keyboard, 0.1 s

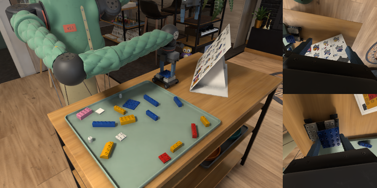R 125 473 925, -1 100 0, 70 1 -72, 63. L 283 258 1202, 0 100 0, 82 0 57, 110. Base. Camera 558, -2 55 83, 100 3 0

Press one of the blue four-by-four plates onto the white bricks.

R> d4 f3 w2 e1 x10
